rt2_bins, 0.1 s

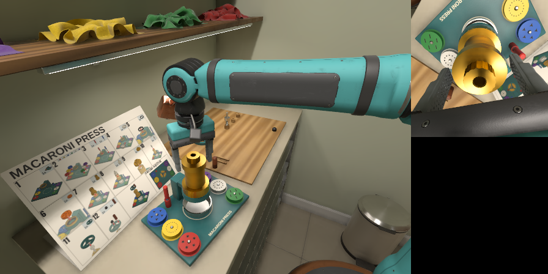R 586 20 201, 0 0 -100, 62 78 0, 80. Camera 337 404 559, 41 -75 -52, -89 -46 -4

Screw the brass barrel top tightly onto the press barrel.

0 128 128 128 128 128 128 69
